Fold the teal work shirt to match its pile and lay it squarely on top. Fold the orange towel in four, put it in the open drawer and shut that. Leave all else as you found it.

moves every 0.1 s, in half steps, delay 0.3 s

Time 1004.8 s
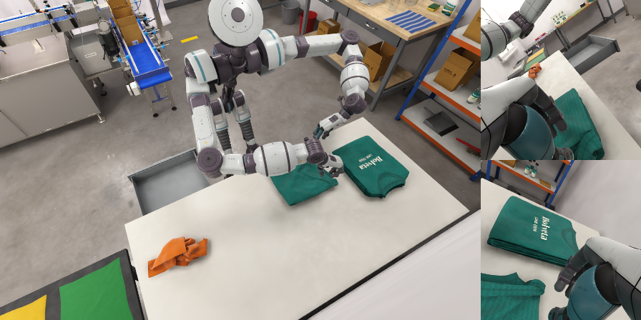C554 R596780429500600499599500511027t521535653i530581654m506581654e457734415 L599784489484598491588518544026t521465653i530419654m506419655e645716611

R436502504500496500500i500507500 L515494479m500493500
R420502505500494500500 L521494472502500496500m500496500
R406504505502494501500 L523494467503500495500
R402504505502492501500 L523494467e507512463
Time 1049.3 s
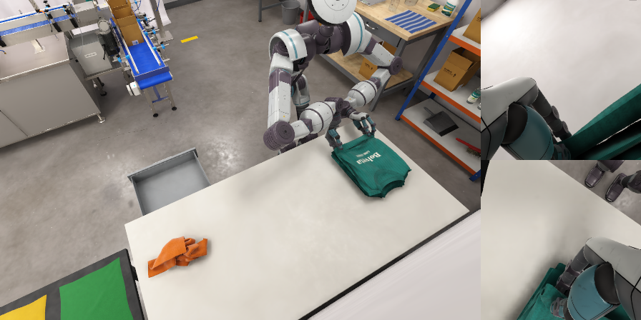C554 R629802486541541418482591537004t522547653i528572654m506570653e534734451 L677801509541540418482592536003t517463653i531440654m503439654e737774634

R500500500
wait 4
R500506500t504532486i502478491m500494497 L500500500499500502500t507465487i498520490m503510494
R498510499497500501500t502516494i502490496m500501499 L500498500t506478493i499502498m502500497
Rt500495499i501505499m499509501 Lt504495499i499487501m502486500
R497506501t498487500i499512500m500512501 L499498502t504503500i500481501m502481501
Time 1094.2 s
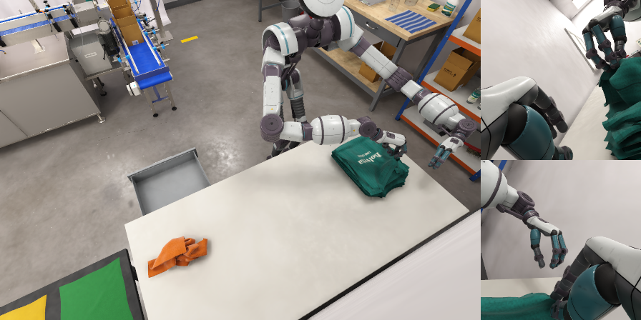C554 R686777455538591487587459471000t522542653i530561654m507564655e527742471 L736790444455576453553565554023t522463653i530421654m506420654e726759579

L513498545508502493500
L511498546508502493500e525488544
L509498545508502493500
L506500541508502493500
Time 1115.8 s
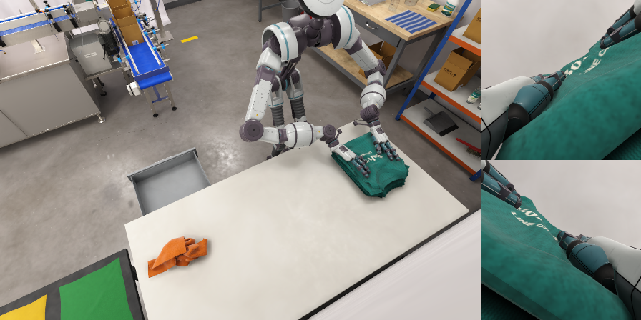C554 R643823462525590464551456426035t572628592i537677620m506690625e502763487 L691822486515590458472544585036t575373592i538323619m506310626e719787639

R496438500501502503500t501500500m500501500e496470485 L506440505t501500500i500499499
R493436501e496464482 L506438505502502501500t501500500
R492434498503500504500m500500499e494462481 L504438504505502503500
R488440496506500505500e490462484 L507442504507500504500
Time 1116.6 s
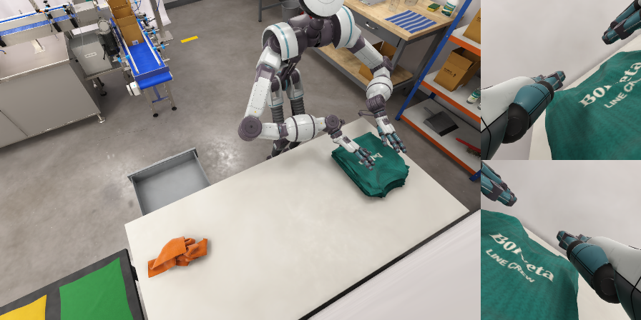C554 R641803462523591466552459425035t573628592i538677620m506689626e500754482 L693803488513591461472542586035t573372592i538322620m506311626e727779637

R457444479510500507500 L509444504509500504500e523464476
R453448474510500507500 L509448504510500503500e522466478
R450454475509500504500 L509454504510500503500e518470478
R453458474507500504500 L507458504510500503500e514476480
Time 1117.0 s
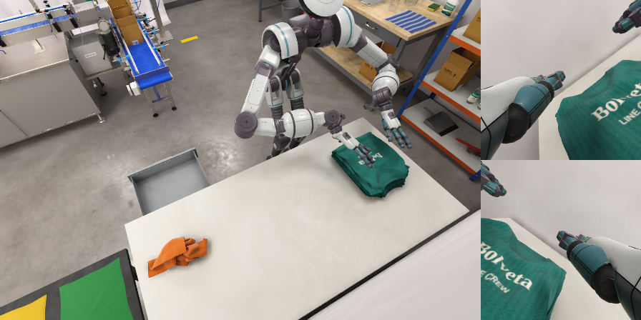C554 R635791459519594471553465423035t573628592i538677620m506690625e494744480 L694791489511594467471534589035t573372592i538322620m506311626e732772632

R459470479507502504500 L505470503507500504500e510482485
R470478485 L505476503505500503500e508486488
R484490492503500504500 L504488502e504492493
hold
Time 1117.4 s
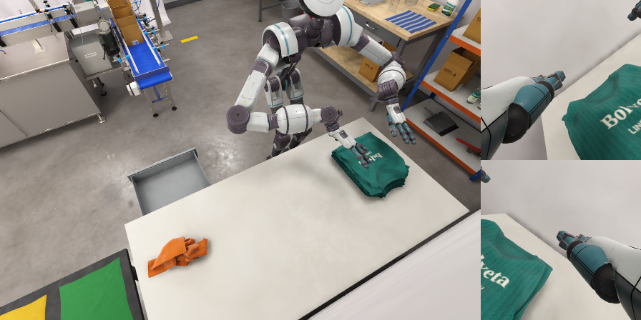C554 R625782455516596477555472421035t573628592i538677620m506690625e485734481 L696782490509596473470528591035t573372592i538322620m506311626e736766628

hold
hold
R500500500
hold
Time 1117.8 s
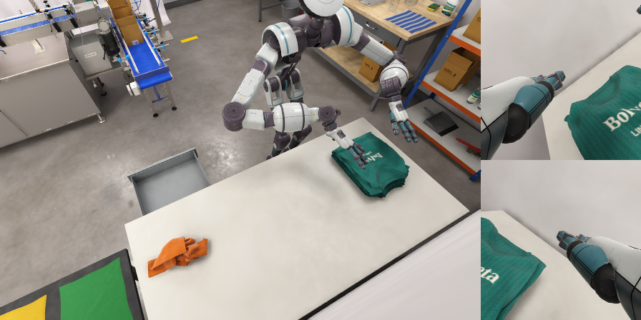C554 R621779452514597479555475420035t573628592i538677620m506690625e482731482 L696779491508597476470526592035t573372592i538322620m506311626e737764627

Rt503498501i499498502m500499501
Rt520480513i497488513m500492509
Rt526445536i495477522m500478519
Rt503409554i494466526m500460525
Rt452389552i495467521m500452520
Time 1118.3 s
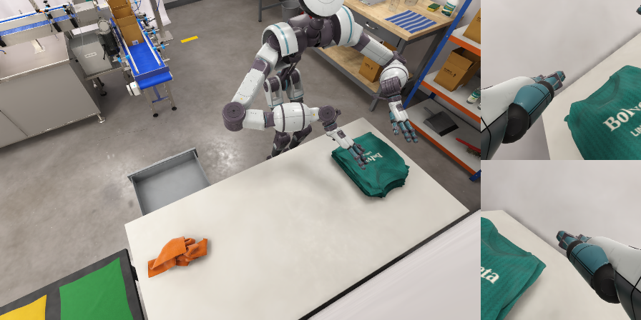C554 R621779452514597479555475420036t574627592i537676621m506689626e482731482 L696779490508597476470526592035t573372592i538322620m506311626e737764627

Rt427406529i497475513m499466511
Rt440445508i499488505m499481504
Rt470474496m500492501
Rt489491497
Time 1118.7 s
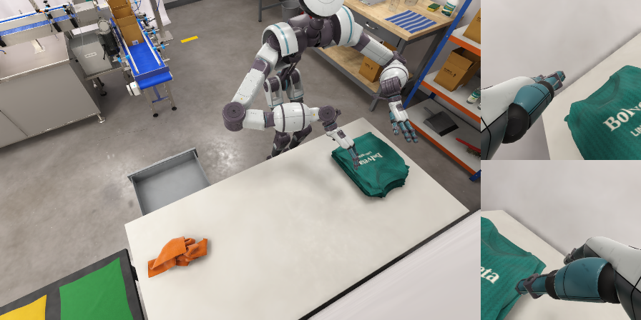C554 R621779452514597479555475420094t570526652i531638650m506643653e482731482 L696779490508597476470526592035t573372592i538322620m506311626e737764627

Lt503502501i499502502
Lt522522513i497512513m500508508
Rt499499500 Lt526557536i495528524m500527520
Lt501592555i494539529m500542525
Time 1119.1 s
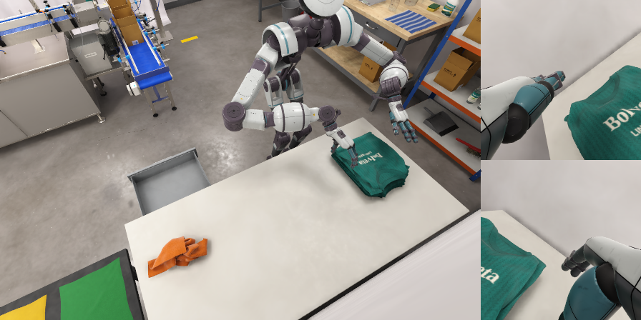C554 R621779452514597479555475420119t523487652i530630653m506631655e482731482 L696779490508597476470526592035t573372592i538322620m506311626e737764627

Lt449611552m500543518
Lt430590529i497520510m500533510
Lt444550509i498512505m500519504
Lt474526496i499505502
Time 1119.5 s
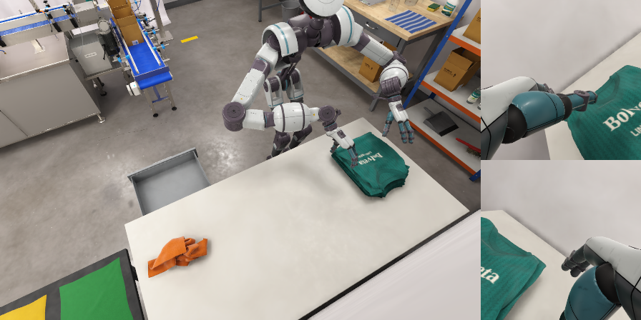C554 R621779452514597479555475420119t522486652i530630653m506630655e482731482 L696779491508597476470526592070t594439635i532354646m506344648e737764627

Lt488511497
Lt492507498
B500498500
B500495500
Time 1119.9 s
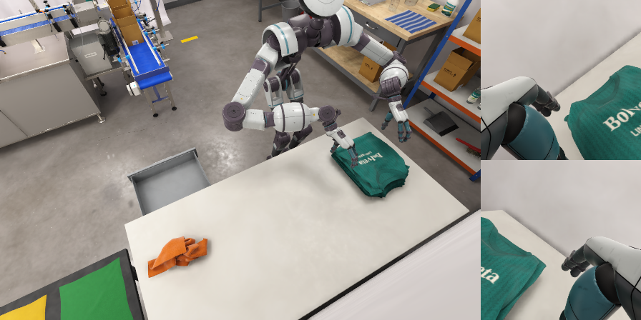C554 R621779452514597479555475420119t522486652i530630653m506630655e482731482 L696779491508597476470526592119t528510653i530371654m506369655e737764627

B500491500
B501488500
B501486500
B501484500
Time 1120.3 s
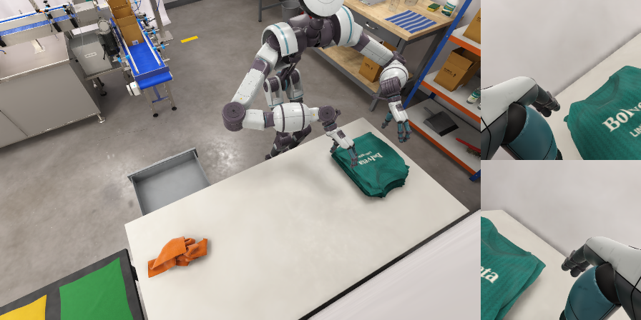C554 R620779452514597479555475420119t522486652i530630653m506630655e481731482 L696779490508597476470526592119t522514652i530370653m506369655e736764627

B500481500
B500478500
B501476500
B501473500
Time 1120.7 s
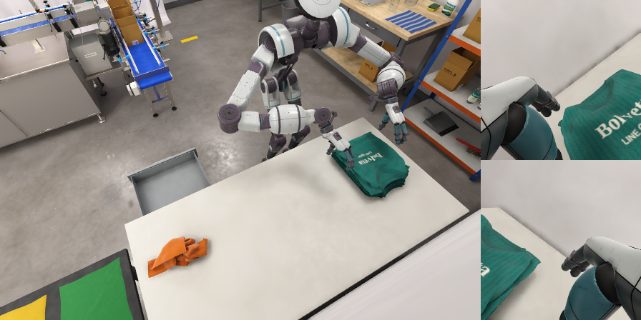C554 R614779449514597479555475420119t522486652i530630653m506630655e475731478 L689779487508597476470526592119t522514652i530370653m506369655e729764623

B501471500
B501469500
B501467500
B501465500
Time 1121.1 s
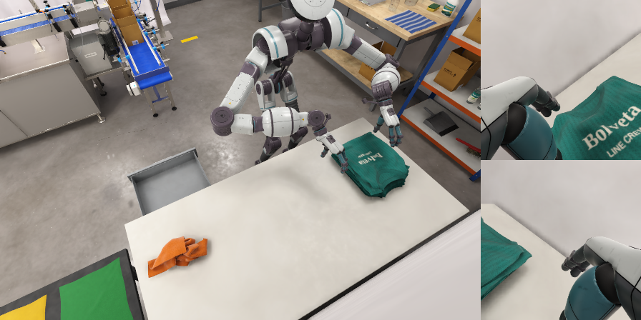C554 R606779444514597479555475420119t522486652i530630653m506630655e468731475 L681779482508597476470526592119t522514652i530370653m506369655e723764619

B501464500
R498500499 B502463500
B502461500
B502460500
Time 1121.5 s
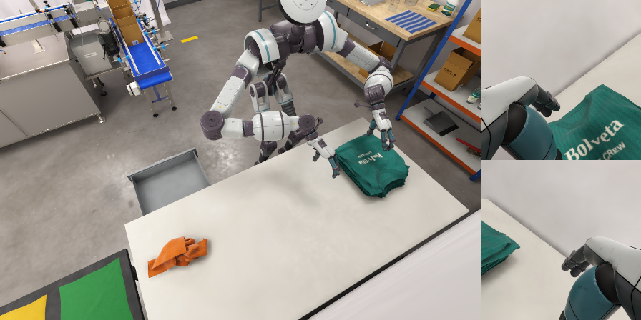C554 R592779437514597479555475420119t522486652i530630653m506630655e453731467 L667779475508597476470526592119t522514652i530370653m506369655e708764611

B501459500
B501458500
B501458500
B502457500
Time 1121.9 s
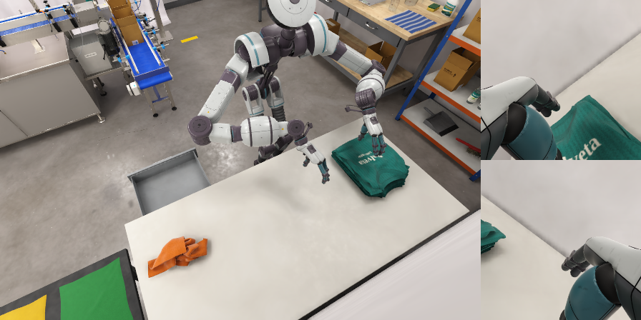C554 R580779430514597479555475420119t522486652i530630653m506630655e442731461 L655779468508597476470526592119t522514652i530370653m506369655e697764606

B502457500
B501457500
B501458500
B501458500
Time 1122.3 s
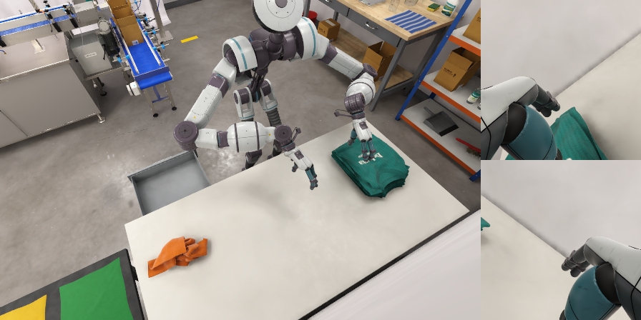C554 R564779422514597479555475420119t522486652i530630653m506630655e427731453 L640779460508597476470526592119t522514652i530370653m506369655e682764597

B502459500
B502460500
B502461500
B501461500
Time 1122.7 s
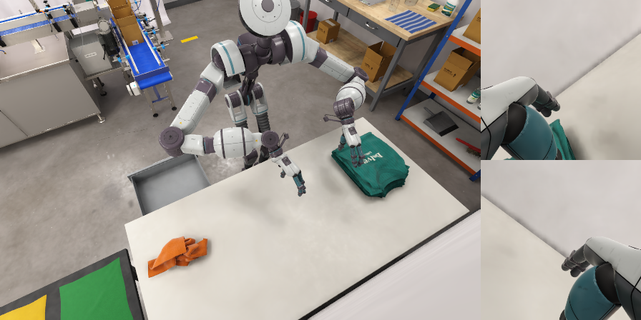C554 R549779414514597479555475420119t522486652i530630653m506630655e412731445 L625779452508597476470526592119t522514652i530370653m506369655e667764589

B501463500
B501464500
B501466500
B501468500
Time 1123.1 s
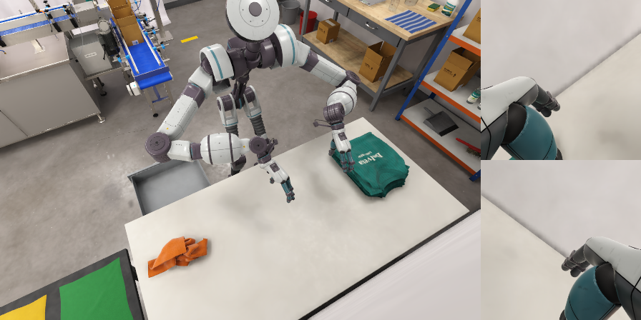C554 R535779406514597479555475420119t522486652i530630653m506630655e398731437 L611779444508597476470525592119t522514652i530370653m506369655e653764581

B501471500
B501473500
B501475500
B501477500
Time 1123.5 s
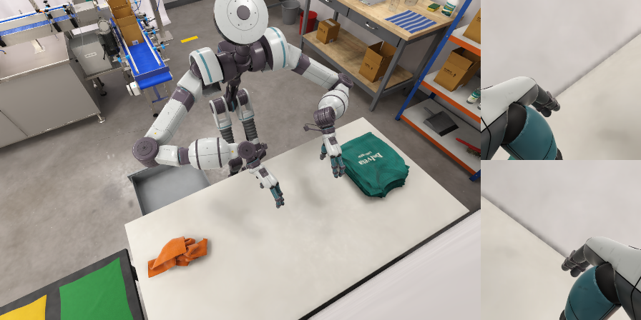C554 R523779400514597479555475420119t522486652i530630653m506630655e385731430 L598779438508597476470526592119t522514652i530370653m506369655e640764575

B501479500
B501482500
B500485500
B500488500
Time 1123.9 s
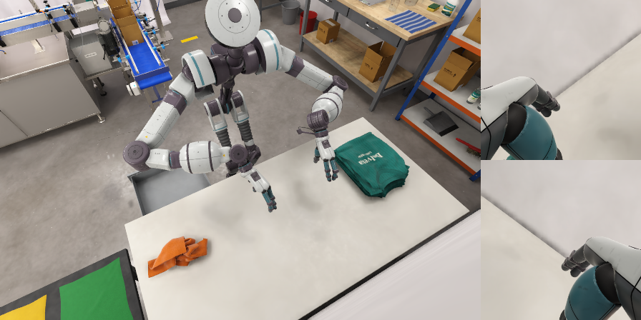C554 R514779395514597479555475420119t522486652i530630653m506630655e376731425 L590779433508597476470526592119t522514652i530370653m506369655e631764570

B500491500
B500493500
hold
hold
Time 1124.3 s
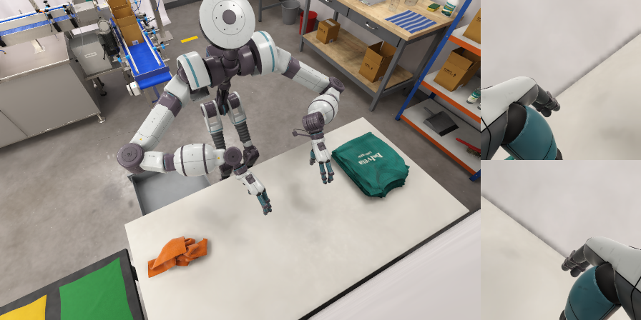C554 R509779392514597479555475420119t522486652i530630653m506630655e370731422 L584779430508597476470526592119t522514652i530370653m506369655e625764567

hold
hold
E493500
E472500
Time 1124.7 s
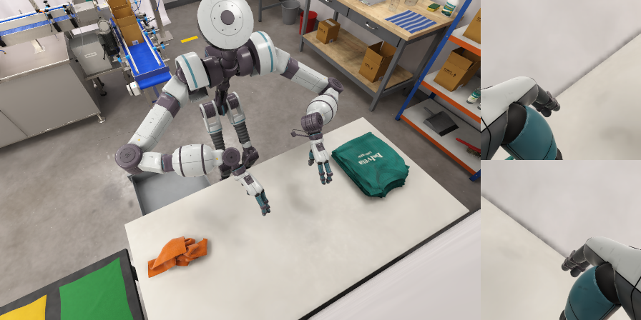C554 R508779391514597479555475420119t522486652i530630653m506630655e369731421 L583779429508597476470526592119t522514652i530370653m506369655e624764566

E444500
E424500
E426500
E448500
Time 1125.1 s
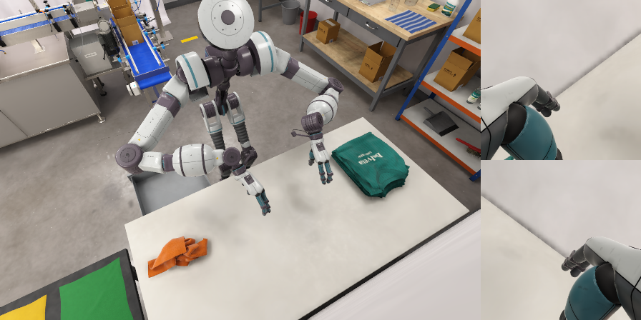C554 R508779392514597479555475420119t522486652i530630653m506630655e369731421 L583779430508597476470526592119t522514652i530370653m506369655e624764566

hold
hold
hold
hold
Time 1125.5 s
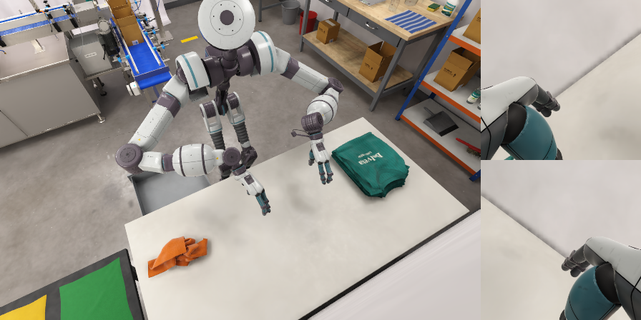C554 R508779392514597479555475420119t522486652i530630653m506630655e369731421 L584779430508597476470526592119t522514652i530370653m506369655e624764566

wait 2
R485496492t500504501i500494501m500498500
R466492482502500500500t500507501i500491501m500494500
R445488470504502502500t500510501i500488501m500491500
R432484462506502503500t500512501i500489500m500489500
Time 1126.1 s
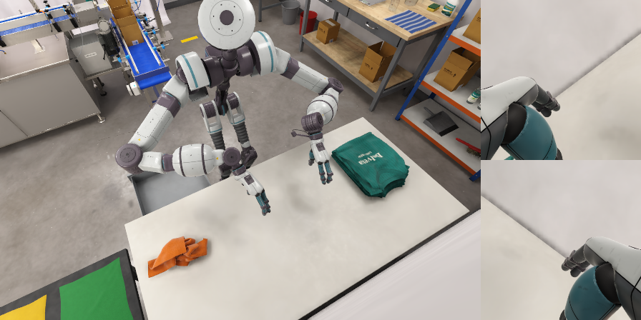C554 R508779392514597479555475420119t522486652i530630653m506630655e369731421 L584779430508597476470526592119t522514652i530370653m506369655e624764566

R420484457506502503500t500510501i500489500m500489500e438460533
R415484452508502503500i500490500m500489500e437458537
R411484452508502505500i500489500m500489500e437464541
R411484450508502505500t499501498i500489500m500489500e441466542
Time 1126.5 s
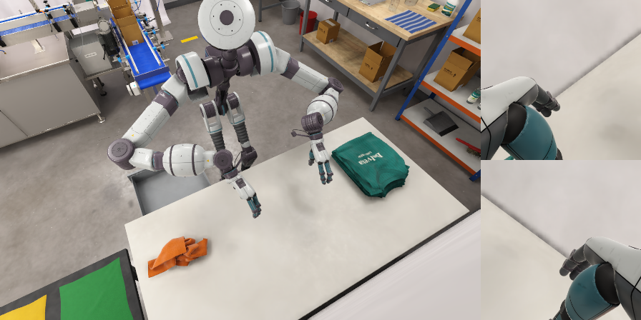C554 R494776384512598482555478419096t522499655i530614654m506618655e357725427 L583779430508597476470526592119t522514652i530370653m506369655e624764566

R411488450506504505500t499504499i500489500m500489500e449468539
R411488448506504503500t500508499i500490500m500489500e453472539
R411490448506502503500t500510500i500495500m500489500e455474539
R411492448508502503500t500511500i500496500m500495500
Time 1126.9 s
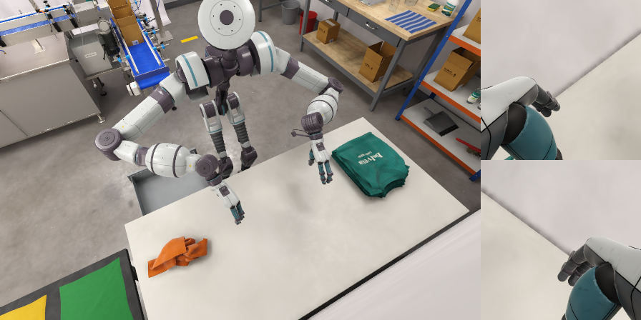C554 R478773376509599486554483418081t522503654i530602655m506606655e348719434 L583779430508597476470526592119t522514652i530370653m506369655e624764566

R413494448507502505500t500511500m500496500
R413496448506502505500t500499500i500499500m500499500
R413498448506504503500t500507499i500493499m500495499
R411500448504504502500t500501500i500499500m500499500
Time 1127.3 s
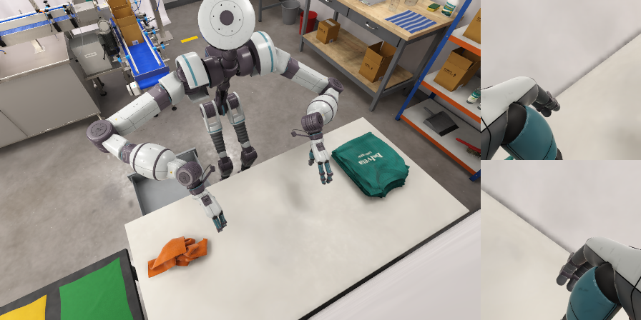C554 R460771365507599490553488416060t521514653i530594655m506595655e339714441 L583779430508597476470526592119t522514652i530370653m506369655e624764566

R413502448504504502500t500505500
R414504446502504502500t500505500i499500500m500499500
R414504446502504502500t501514498i500493499m500496499
R414504446504504502500t500502500i500501500m500501500
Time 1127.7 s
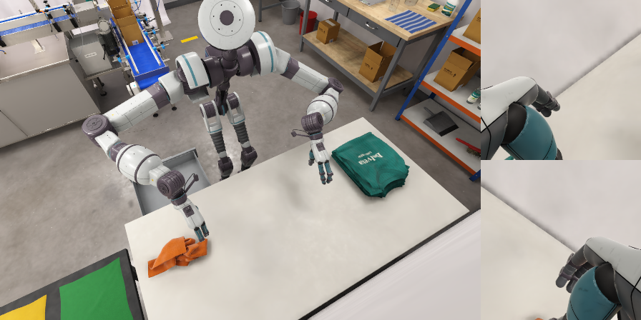C554 R443771354504600493552492415052t521519653i530590654m506592654e333711447 L583779430508597476470526592119t522514652i530370653m506369655e624764566

R414504446504504502500
R416508446502504502500
R414510446502504502500e498492502
R414510446502504502500i500501500
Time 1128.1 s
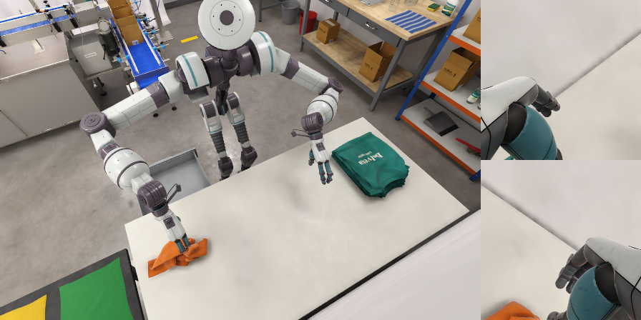C554 R425772343503600496549495413043t522527653i530589654m506591654e330710451 L583779430508597476470526592119t522514652i530370653m506369655e624764566

R414510444502504502500
R416514444504504502500
R423514447
R431512454502502502500
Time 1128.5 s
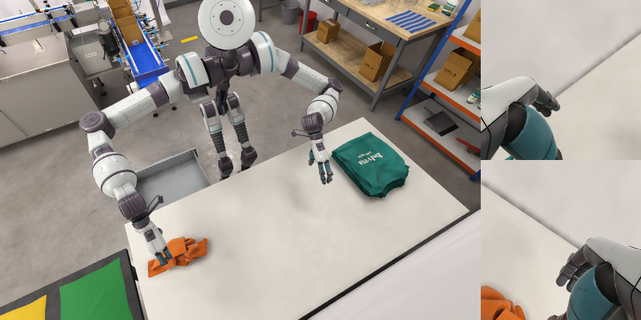C554 R407774332502600498547497412050t521523653i530593654m506594654e330709451 L583779430508597476470526592119t522514652i530370653m506369655e624764566

R444512463
R457508473500504502500
R478504485
hold
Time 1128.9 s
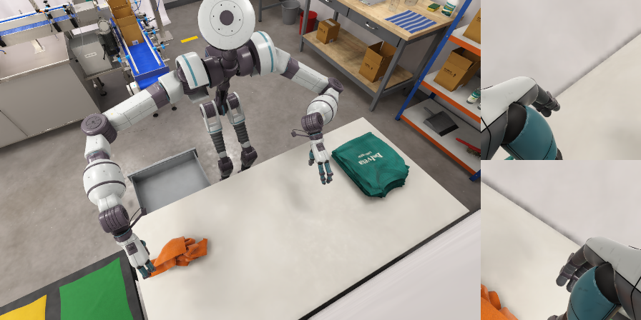C554 R392777322501600500546500411050t521523653i530593654m506594654e332711449 L583779430508597476470526592119t522514652i530370653m506369655e624764566

hold
R500500500
B500500499
B500500489
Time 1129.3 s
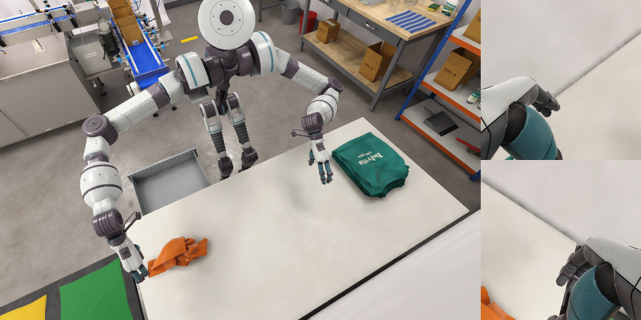C554 R388777319500600500545500410050t521523653i530593654m506594654e333711447 L583779430508597476470526592119t522514652i530370653m506369655e624764566

B500500472
B500500454
B500500442
B500500440
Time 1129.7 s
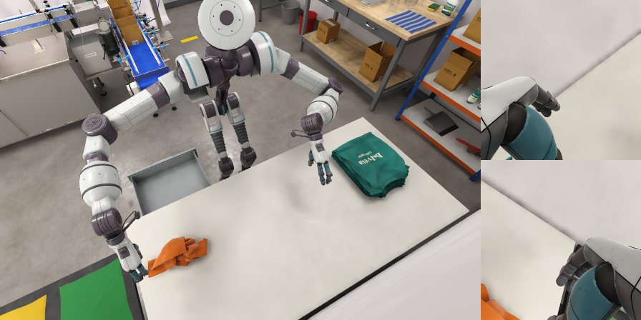C554 R384777321500600500543500410050t521523653i530593654m506594654e332711448 L581779428507597475471526592119t521514652i530370653m506369655e624764565

B500500446
B500500461
B500500481
hold
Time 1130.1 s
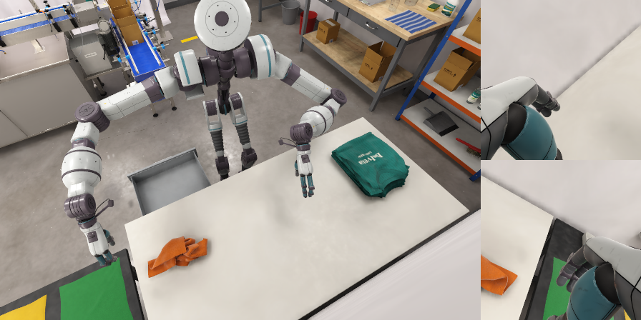C554 R346778337500600500528500404050t521523653i530593654m506594654e317711469 L558779411504597475486526596119t521514652i530370653m506369655e623764542

hold
hold
hold
hold
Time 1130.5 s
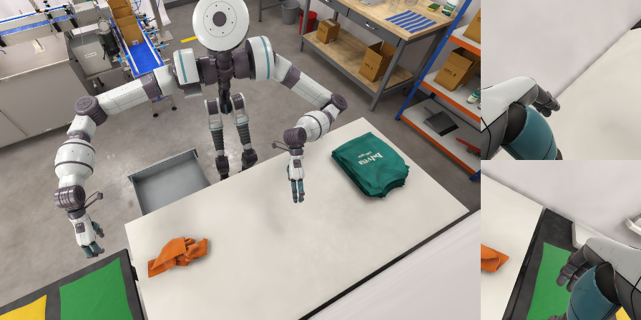C554 R336777343500600500523500403050t521523653i530593654m506594654e311711480 L551779407502597475491525596119t521514652i530370653m506369655e621764531

L483498492498504500500t500494502i500503501m500503500
L466498484494510501500t500491502i500506501m500507500
L447498474490516501500t500488501i500510501m500510500
L434498467488518501500t500489500i500510500m500511500
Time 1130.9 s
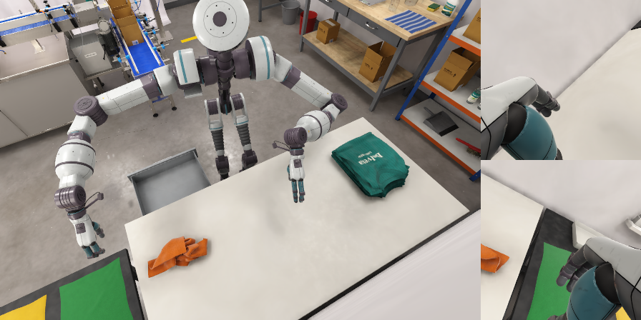C554 R336777343500600500523500403050t521523653i530593654m506594654e311711480 L551779407502597474491526596119t521514652i530370653m506370655e621764531

L419496463486522502500t500490500i500510500m500511500
L411496460486524504500t500490500i500510500m500511500e467524457
L411498458484526504500t500490500i500511500m500511500e467522457
L410500456484526504500t500489500i500511500m500511500e465524458
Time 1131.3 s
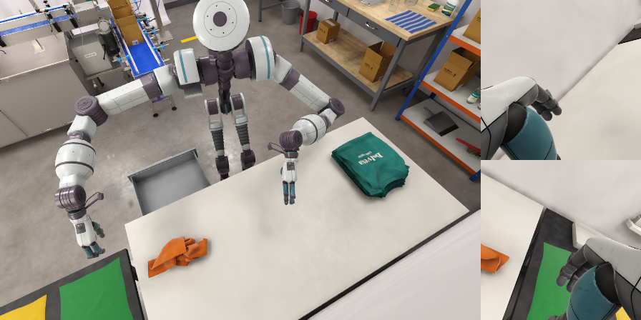C554 R336777343500600500523500403050t521523653i530593654m506594654e311711480 L537778400498594467504533594095t522499653i530383655m506383655e615770524

L410502456484526504500t500490500i500511500m500511500e461526458
L412498456482526504500t500491500i500511500m500511500e461520458
R500500500 L412500456482526504500t500491500i500511500m500512500e461516460
L413504458484524504500t500492500i500511500m500512500e461516458
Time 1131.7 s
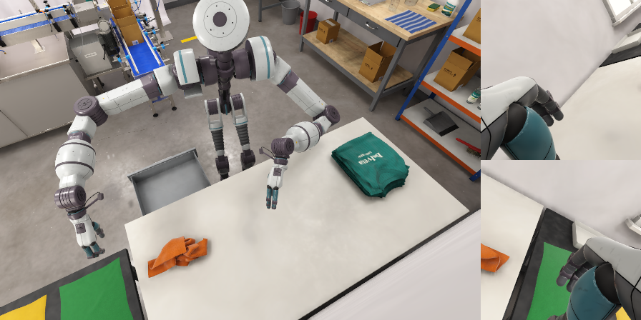C554 R336778343500600500523500403050t521523653i530593654m506594654e311712480 L520778392490591460518541589073t522488654i530395655m506395655e610773517

L412504456485524506500t500491500i500506500m500510500
L414508455483524510500t500491500i500506500m500505500
L416510455481522512500t500497500i500504500m500503500
L417516457481520514500t500497500
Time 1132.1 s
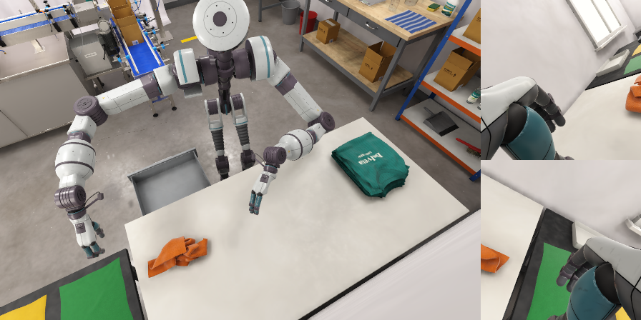C554 R336777343500600500523500403050t521523653i530593654m506594654e311712480 L500778381480585452533552579046t522476654i529410655m506411655e599778505

L416522455481520514500t500497499i500504499m500503499
L416528455481520514500t500498500i500501500m500501500
L418534455481520514500
L418538455481520514500
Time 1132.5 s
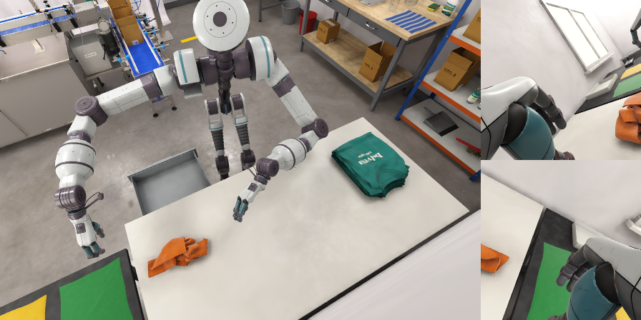C554 R336777343500600500523500403050t521523653i530593654m506594654e311711480 L484779373467578447538563568038t522472654i529413655m506413655e592781500

L420540453481520514500
L420542453481520514500
L427542456483518512500
L433540461485518510500
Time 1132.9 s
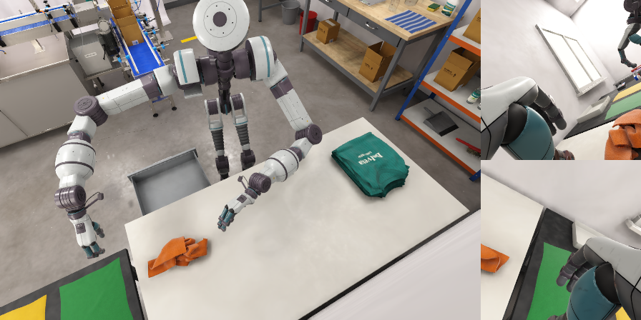C554 R336777343500600500523500403050t521523653i530593654m506594654e311711480 L466785364452567443541574553036t522470654i529414655m506414655e582783492

L448532470489514509500
L463522476491510507500
L479516488
hold
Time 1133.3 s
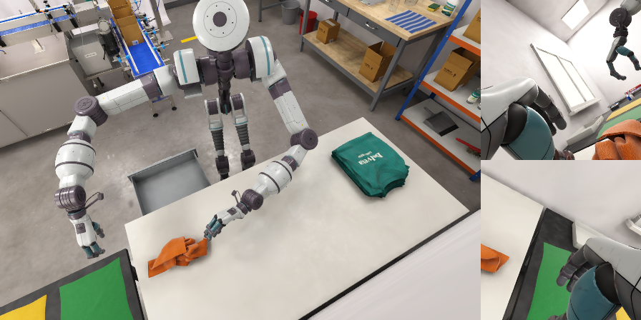C554 R336777343500600500523500403050t521523653i530593654m506594654e311712480 L451793356440556443541583539036t522470654i529414655m506414655e573778480

hold
hold
hold
hold
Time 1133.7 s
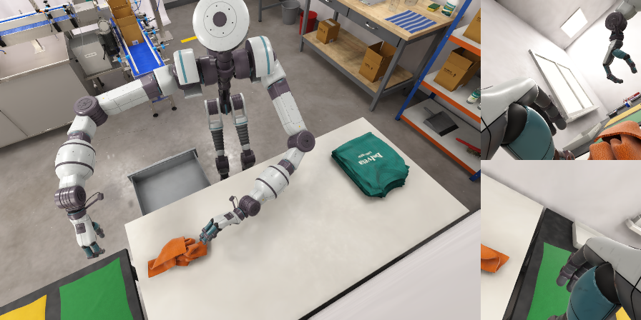C554 R336777343500600500523500403050t521523653i530593654m506594654e311711480 L447795353437553443540585535036t522470654i529414655m506414655e568775474

hold
L500502500
hold
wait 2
L494500499
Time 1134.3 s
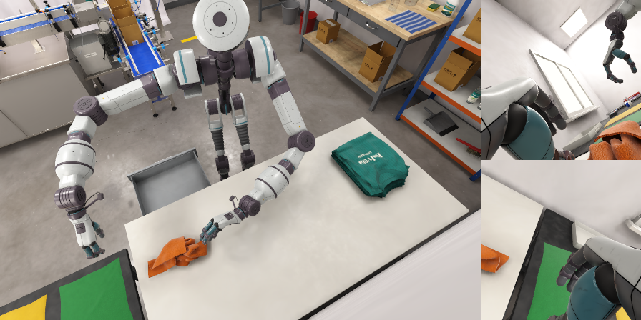C554 R336777343500600500523500403050t521523653i530593654m506594654e311711480 L447795353437553443540585535036t522470654i529414655m506414655e569776475

L485500496502500498500
L475500495
L469498491504502498500
L465502492504500496500
L464500488504500496500
